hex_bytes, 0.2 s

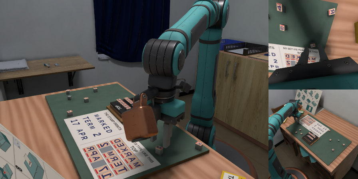R 67 347 527, 0 100 0, 76 0 -65, 31. Camera 404, 0 36 93, 100 0 0

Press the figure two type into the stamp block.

8007FF800800800800B6F
